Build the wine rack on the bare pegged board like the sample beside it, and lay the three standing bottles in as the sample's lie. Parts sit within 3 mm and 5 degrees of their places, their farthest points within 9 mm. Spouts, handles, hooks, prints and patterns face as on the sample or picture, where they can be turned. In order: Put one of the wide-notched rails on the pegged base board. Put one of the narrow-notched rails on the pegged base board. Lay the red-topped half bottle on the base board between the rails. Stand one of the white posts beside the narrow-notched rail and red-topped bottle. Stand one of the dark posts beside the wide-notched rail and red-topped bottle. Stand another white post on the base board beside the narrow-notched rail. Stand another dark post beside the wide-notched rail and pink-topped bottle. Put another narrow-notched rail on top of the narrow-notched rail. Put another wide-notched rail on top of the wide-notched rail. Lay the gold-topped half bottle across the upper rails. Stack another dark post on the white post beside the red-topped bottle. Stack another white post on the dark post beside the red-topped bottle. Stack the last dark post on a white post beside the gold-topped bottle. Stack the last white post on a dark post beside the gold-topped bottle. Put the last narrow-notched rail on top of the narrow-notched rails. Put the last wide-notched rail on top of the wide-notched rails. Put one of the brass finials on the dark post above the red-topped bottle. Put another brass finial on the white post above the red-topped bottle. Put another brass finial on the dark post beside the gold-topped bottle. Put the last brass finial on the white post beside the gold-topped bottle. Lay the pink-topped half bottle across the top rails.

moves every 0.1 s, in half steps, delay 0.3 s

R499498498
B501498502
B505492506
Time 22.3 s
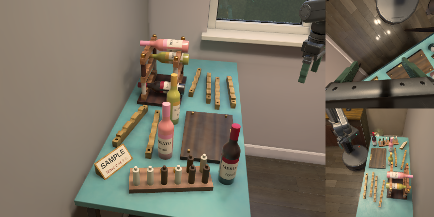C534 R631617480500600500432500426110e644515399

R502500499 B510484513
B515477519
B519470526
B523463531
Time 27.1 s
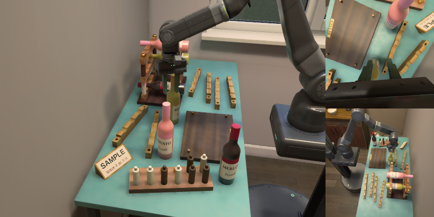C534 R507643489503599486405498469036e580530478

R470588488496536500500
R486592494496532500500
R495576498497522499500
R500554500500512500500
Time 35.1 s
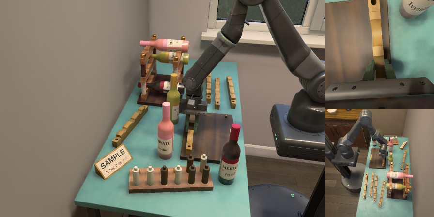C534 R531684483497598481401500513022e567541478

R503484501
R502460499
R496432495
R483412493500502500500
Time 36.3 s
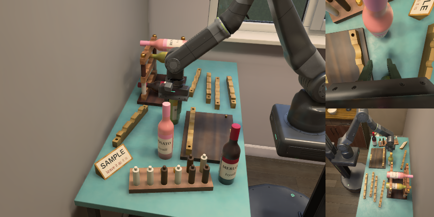C534 R508663476496598481402500521036e573535473

R404494554499512503500
R410492566499512503500
R423498566500510500500
R440510556500508500500
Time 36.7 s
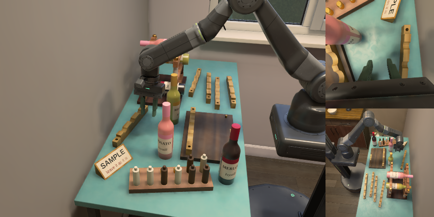C534 R485662482495598482405500530036e562546475

R462526536501506502500
R485538519
R497534504
R500516500
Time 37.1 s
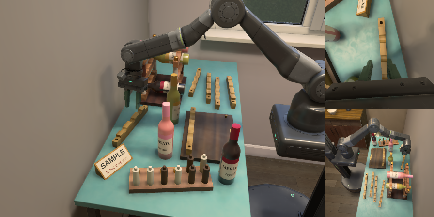C534 R469663494494598482407501536036e552559482

hold
hold
R503518501
R503540501
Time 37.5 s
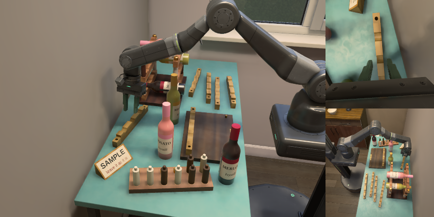C534 R468669496493598482407500537036e549564483

R502552499
R502552499
R502548499
R503538501
R502520499
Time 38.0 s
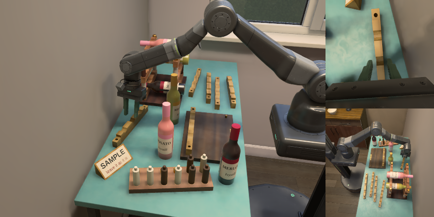C534 R468676496493598482407500537036e547568483

hold
hold
R503498501500500500464
hold
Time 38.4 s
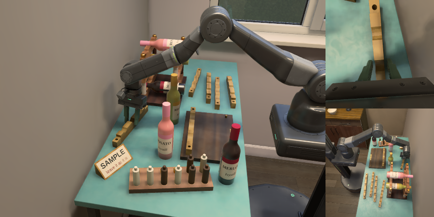C534 R468684496493598482407500537036e545572484

hold
hold
hold
hold
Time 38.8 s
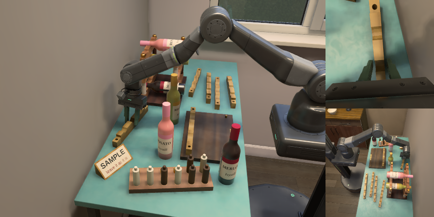C534 R468684496493598482407500537024e545572484

R502494499
R502472499
R500444500
R501414502
R503394501
R502386499
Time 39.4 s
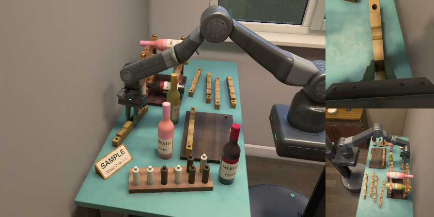C534 R468683496493598482407500537022e545571483

R502386499
R502386499
R500384500
R502384499
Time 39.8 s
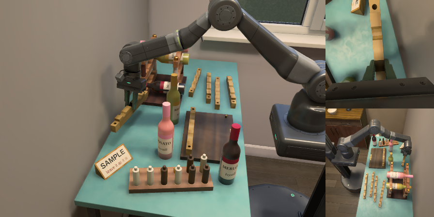C534 R468662496493598483407500537022e551560483

R504386500
R511388499
R522394496500498500500
R551416491500496500500
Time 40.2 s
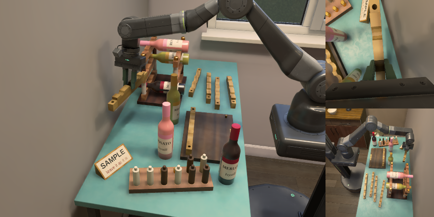C534 R468638496493598483407500537022e558551482

R580444486500494500500
R600478482500494500500
R608506481500492500500
R610520480499492498500
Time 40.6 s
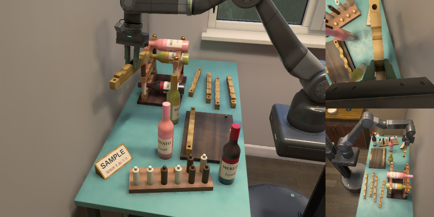C534 R473616495493598483407500536022e566542481

R611522482499492498500
R611522482500492500500
R611522482500492500500
R610522480500492500500
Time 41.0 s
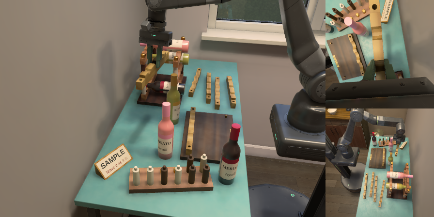C534 R495616491494598482405500531022e584527479

R608522481499492498500
R608522481499492498500
R610522480500494500500
R611522482500494500500
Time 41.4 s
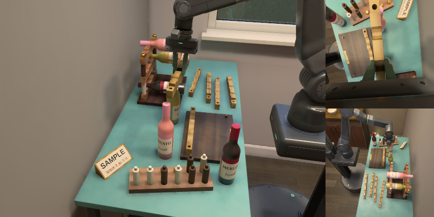C534 R519621487494598481403499525022e601518477

R611524482500492500500
R607532481499492498500
R600542482499492498500
R582562485500494500500
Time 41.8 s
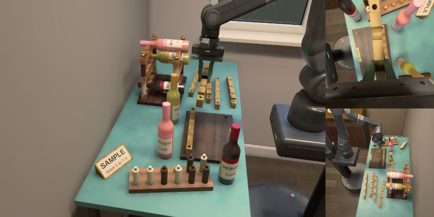C534 R542626483496598481402499520022e617513476

R564582489502496499500
R539598492
R516606497
R504608500
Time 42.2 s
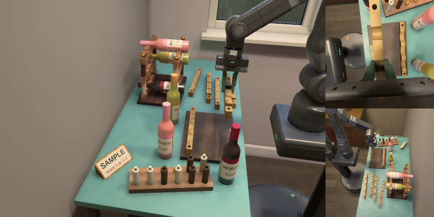C534 R563636479497598481401499514022e627511475

R503600501
R503578501
R501554502
R501528502
